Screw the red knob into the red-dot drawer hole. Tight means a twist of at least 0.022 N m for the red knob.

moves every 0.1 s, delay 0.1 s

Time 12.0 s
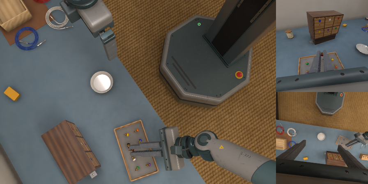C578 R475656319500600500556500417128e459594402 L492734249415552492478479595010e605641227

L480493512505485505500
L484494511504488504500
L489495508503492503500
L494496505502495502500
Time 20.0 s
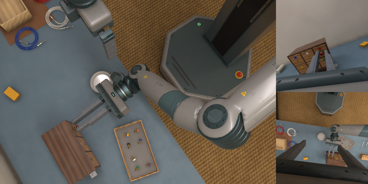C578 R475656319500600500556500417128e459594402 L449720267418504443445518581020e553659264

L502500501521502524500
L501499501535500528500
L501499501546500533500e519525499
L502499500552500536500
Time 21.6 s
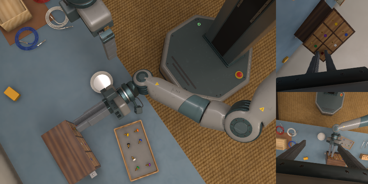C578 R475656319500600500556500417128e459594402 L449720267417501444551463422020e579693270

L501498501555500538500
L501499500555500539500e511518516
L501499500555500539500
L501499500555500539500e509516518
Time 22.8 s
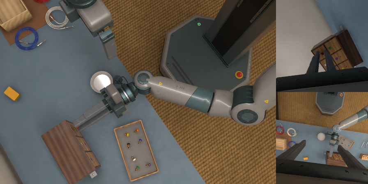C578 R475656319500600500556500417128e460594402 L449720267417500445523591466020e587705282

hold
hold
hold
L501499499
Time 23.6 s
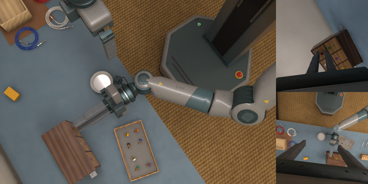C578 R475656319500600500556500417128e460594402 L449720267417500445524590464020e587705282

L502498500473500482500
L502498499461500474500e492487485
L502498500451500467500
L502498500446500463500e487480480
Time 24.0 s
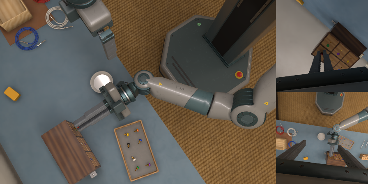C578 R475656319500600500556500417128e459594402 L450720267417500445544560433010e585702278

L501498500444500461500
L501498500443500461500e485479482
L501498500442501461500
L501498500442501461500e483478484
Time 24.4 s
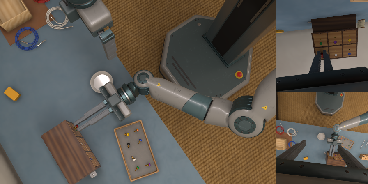C578 R475656319500600500556500417128e459594402 L450720267417501445553472420010e581695271

L501498500442500461500
L501498500442500461500e481477488
L501498501442500460500
L501498501442500460500e480475489
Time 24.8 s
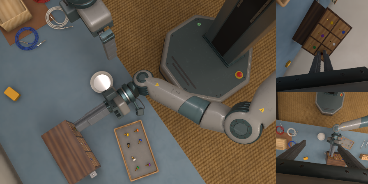C578 R475656319500600500556500417128e459594402 L450720267417501444524410463010e576688267

L501498501442500460500
L501499501442501461500e479475493
L501499501442501461500
L501499501442501460500e478474496
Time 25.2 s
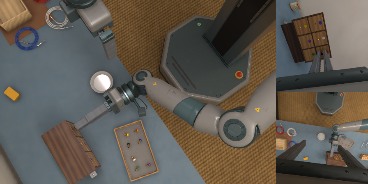C578 R475656319500600500556500417128e459594402 L450720267417500444485404523010e569679264

L501499501442500460500
L501499501442500460500e476473499
L501499501443500461500
L501499501443500460500e475472503
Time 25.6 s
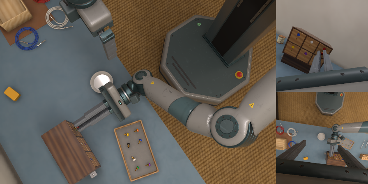C578 R475656319500600500556500417128e459594402 L450720267417500444450456575010e561670263

L501500501443500460500
L501500501442501460500e474471508
L501500500442501460500
L502500500443500460500
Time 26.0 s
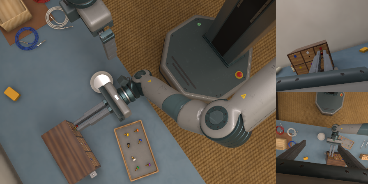C578 R475656319500600500556500417128e459594402 L450720267417499445448537577010e553661265

L502500500443500460500e472472516
L502499500444500461500
L502499500450500465500e484485511
L502499500459499471500e497499503
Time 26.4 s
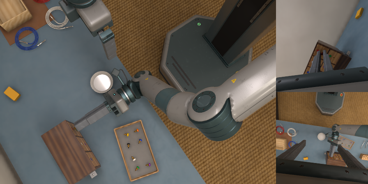C578 R475656319500600500556500417128e459594402 L449720267416500445479593531010e544652270

L502499500474499482500
L502499499487500491500
hold
hold
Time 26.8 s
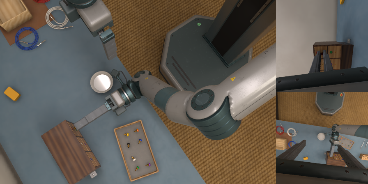C578 R475656319500600500556500417128e459594402 L449720267416500445494600508010e545652270

hold
hold
L502499500507500505510e510512494
L502499500515500510500e518521489
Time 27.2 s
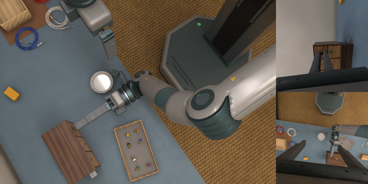C578 R475656319500600500556500417128e459594402 L450720267416500445494599510020e546653269

L501499500528500519500e530533484
L501497499539500527500
L501497499548500534500
L501497500554500538500
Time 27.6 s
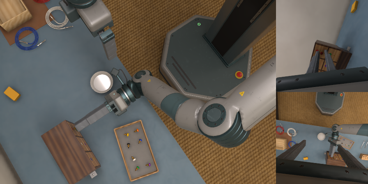C578 R475656319500600500556500417128e459594402 L450720267417501444469582548020e555663264

L501498500556500540500
L501498500557500540500e523529500
L501498500557500541500
L501499500557500541500e520526504
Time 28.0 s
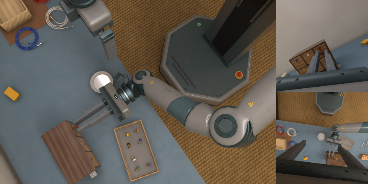C578 R475656319500600500556500417128e459594402 L449720267417501444445514582020e564673263

L502499500557500540500
L502499500557500540500
L501499500557500540500e518525509
L501499501557500540500
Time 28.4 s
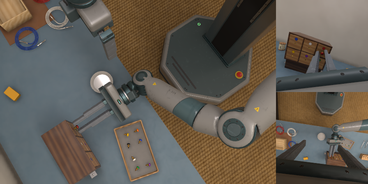C578 R475656319500600500556500417128e459594402 L450720266417501444461428558020e571683265

L501498501557500540500e515522511
L501499501557500540500
L501499501557500540500e514522513
L501499500558500540500
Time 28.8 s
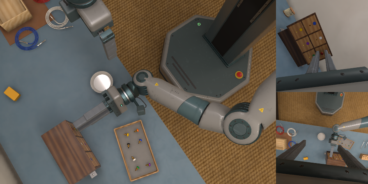C578 R475656319500600500556500417128e459594402 L450720267417501444497400503020e577690268

L501498500558500540500e513520515
L501498501558500540500
L502499501557500540500e511519518
L502500501557500540500
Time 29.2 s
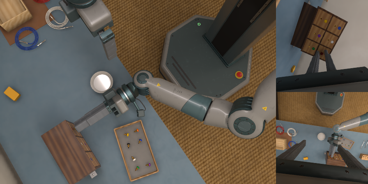C578 R475656319500600500556500417128e459594402 L449720267417501445539430440020e582698274

L502499500557500540500e509517519
L501499500558500540500
L501498500558500540500e507516521
L501499501558500540500
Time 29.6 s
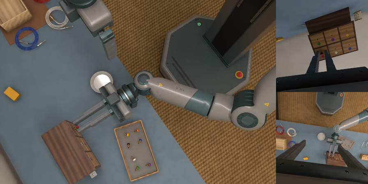C578 R475656319500600500556500417128e459594402 L449720267416501445554516418020e586704280

L501499501557500540500e506515522
L501499501556500539500
L501499501550500535500
L502498500542500529500e502508517
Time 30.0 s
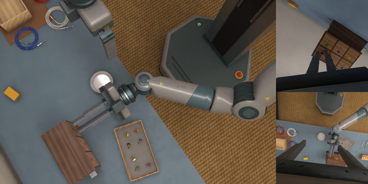C578 R475656319500600500556500417128e459594402 L449720267416500445533581451020e589709288

L502499501527500518500
L502499500513500509500
L501499500
hold
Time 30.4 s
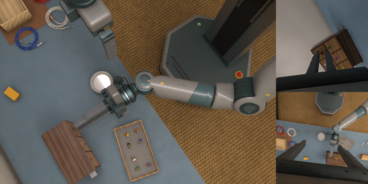C578 R475656319500600500556500417128e459594402 L450720267416500445523591466020e590710291

hold
hold
L501498501494500496480
L501498501486500490500
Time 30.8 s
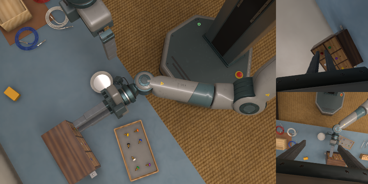C578 R475656319500600500556500417128e459594402 L450720267416500445525589462011e590710290

L501499500473500481500e494493488
L501499500461500474500
L501499500451500467500e491487479
L501499500446500463500
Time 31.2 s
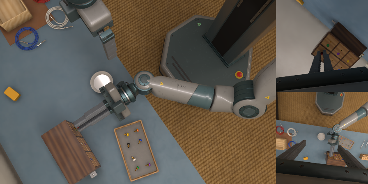C578 R475656319500600500556500417128e459594402 L450720267417500445547552429010e589708286

L501499500443500461500e489483477
L501499500442500461500
L501499500442500461500e487481479
L501499500445500462500
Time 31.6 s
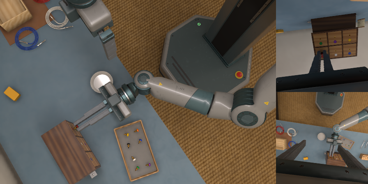C578 R475656319500600500556500417128e459594402 L450720267417500445555482418010e585702278

L501499500455500469500
L501499500467500477500
L501499500476500484500
L501499500480500486500e493491493
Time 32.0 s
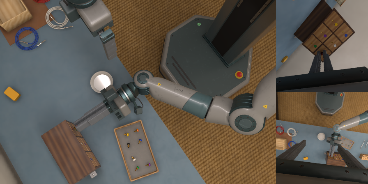C578 R475656319500600500556500417128e459594402 L450720267417500444541433438010e583698274

L501499500481500487500
L501499500479500485500
L501499500468500478500
L501499500456500470500e487483488
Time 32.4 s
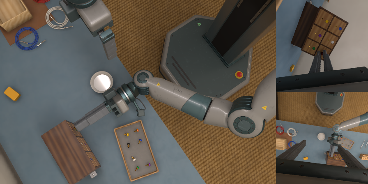C578 R475656319500600500556500417128e459594402 L450720267417500444527412460010e581696272

L501499500447500464500
L501499500444500461500e482477486
L501499500443500461500
L501499500443500460500e481475489
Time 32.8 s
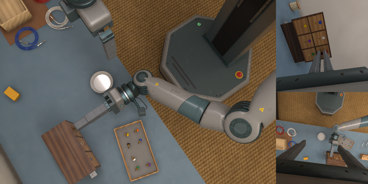C578 R475656319500600500556500417128e460594402 L450720267417500444485404523010e576688267

L501499500442500460500
L501499500442500460500
L501499500442501460500e479474493
L501499500443500460500
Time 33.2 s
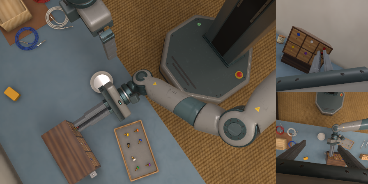C578 R475656319500600500556500417128e459594402 L450720267417500444450456575010e569680264

L501499500443500460500
L501499500442500461500e477473499
L501499500442501460500
L501499500442500460500
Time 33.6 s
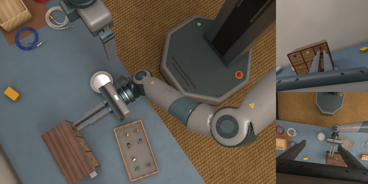C578 R475656319500600500556500417128e459594402 L450720267417499444448537577010e562671263

L501499500443500460500e475472504
L501499500444500461500
L501499500450500465500e486484504
L501499500459500471500e498498501
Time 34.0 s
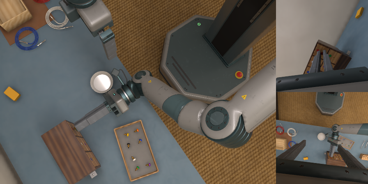C578 R475656319500600500556500417128e460594402 L450720267417500445483595525010e554662264

L501499500474500482500
L501499500487500491500
hold
hold
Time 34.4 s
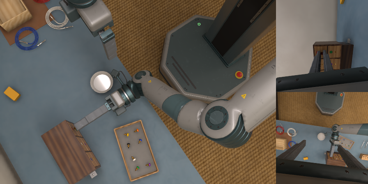C578 R475656319500600500556500417128e459594402 L450720267417500445494599508010e555663264

hold
hold
L501499500507500504510
L501499500515500510500
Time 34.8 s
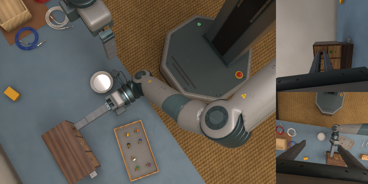C578 R475656319500600500556500417128e459594402 L450720267417500445492599512020e555663264

L501499500527500519500
L501498501538500527500
L501498500548500533500
L501498500554500537500
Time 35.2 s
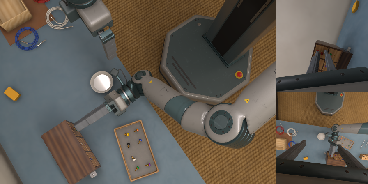C578 R475656319500600500556500417128e459594402 L449720267417501444464576554020e560669263

L502499500556500539500e522527502
L502499500557500540500
L501499501557500541500
L501499500557500541500e519526508
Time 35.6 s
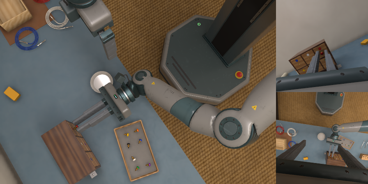C578 R475656319500600500556500417128e459594402 L449720267417501444445514582020e568679264

L502499500557500540500
L502498500557500540500
L501499501557500540500e516523512
L501499501557500540500
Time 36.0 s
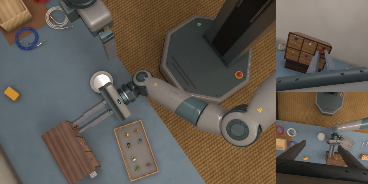C578 R475656319500600500556500417128e459594402 L449720266417501444461428558020e575687266

L501499501557500540500e513521514
L501499500558500540500
L501498500558500540500e512520516
L501499501557500540500
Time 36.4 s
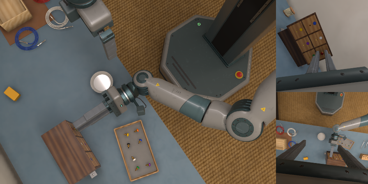C578 R475656319500600500556500417128e459594402 L449720266417501445497400503020e580695271

L502499501557500540500e510519518
L502499501557500540500
L501498500558500540500
L501499500558500540500e508516521
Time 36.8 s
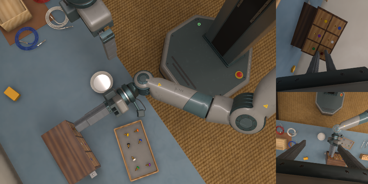C578 R475656319500600500556500417128e459594402 L449720266417500445539430440020e585702277

L501499501558500540500
L502499500558500540500e506514521
L502499501558500540500
L501498501557500540500e504514522
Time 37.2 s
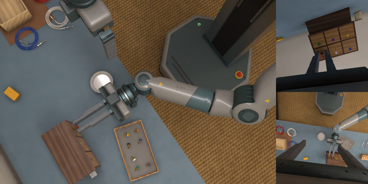C578 R475656319500600500556500417128e459594402 L449720267416500445554516418020e588707285

L501499501557500539500
L501499500556500539500
L501499500551500535500e502509521
L502499500542500529500
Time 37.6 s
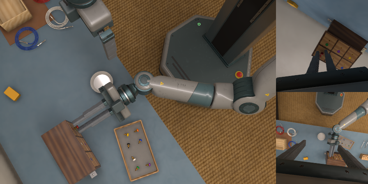C578 R475656319500600500556500417128e459594402 L449720267416500445536576446020e590712293

L501498500526500518500
L502499500513500509500
hold
L501499501
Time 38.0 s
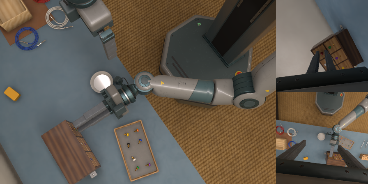C578 R475656319500600500556500417128e459594402 L450720266416500445523591466020e591713296

hold
hold
L501499501493500496480
L501498500485500490500
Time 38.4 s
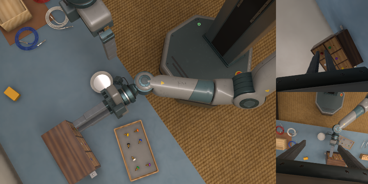C578 R475656319500600500556500417128e459594402 L449720267416500445523590464011e591713296

L501499500473500481500e495493487
L501499500462500473500
L501499500452500467500
L501499500446500464500e492487476
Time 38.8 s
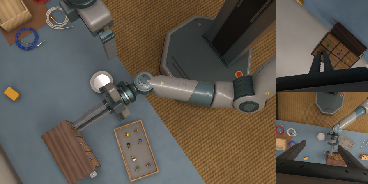C578 R475656319500600500556500417128e459594402 L449720267416501445544560433010e590710291

L501499500443500462500
L501499500442500461500
L501499500442500460500e489483477
L501499500442500460500
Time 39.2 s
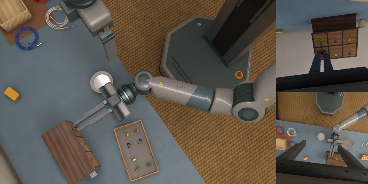C578 R475656319500600500556500417128e459594402 L449720267417500445554482418010e587706283

L501499500442500460500
L501499500442500461500e487481480
L501499500442500460500
L501499500442500460500
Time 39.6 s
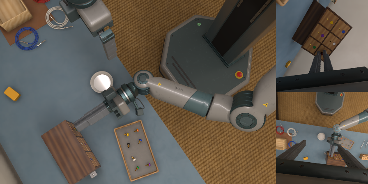C578 R475656319500600500556500417128e459594402 L449720267417500444529415456010e583700276

L501499500443500460500e485479483
L501499500443501461500
L501499500442501460500
L501499500442500460500e483477486
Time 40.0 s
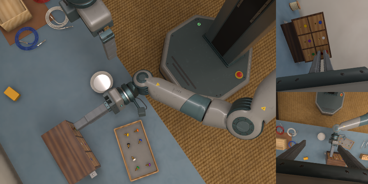C578 R475656319500600500556500417128e459594402 L449720267417500445485404523010e579693270

L501499500442500460500
L501499500442500461500
L501499500443500461500e481476490
L501499500443500461500
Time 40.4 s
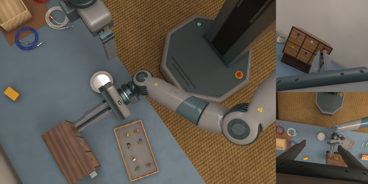C578 R475656319500600500556500417128e459594402 L449720267417500444450456575010e573685266

L501499500443500460500
L501499500442500460500e479473494
L501499500442500460500
L501499500442500460500
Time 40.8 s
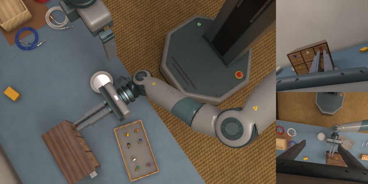C578 R475656319500600500556500417128e460594402 L449720267417499444450546573010e566676263

L501499500443500460500e477472499
L501499500444500461500
L501499500450500465500
L501499500458500471500
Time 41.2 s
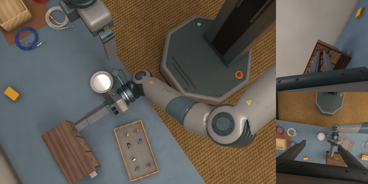C578 R475656319500600500556500417128e460594402 L449720267417500445479593531010e559667263

L501499500473500481500
hold
hold
hold
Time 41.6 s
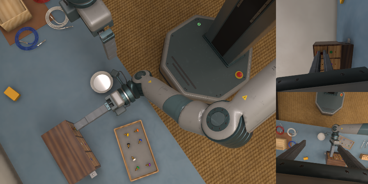C578 R475656319500600500556500417128e460594402 L449720267417500445494600508010e556664264

hold
L501499500507500505510
L501499500515500510500
L501498500528500519500e510512499
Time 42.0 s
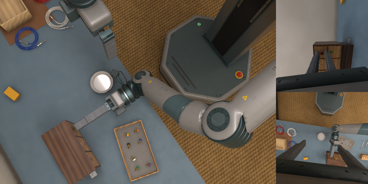C578 R475656319500600500556500417128e460594402 L449720266417500445490598515020e557665264

L501498500538500527500
L501499501548500533500
L501499501553500537500e520525501
L502498500556500539500
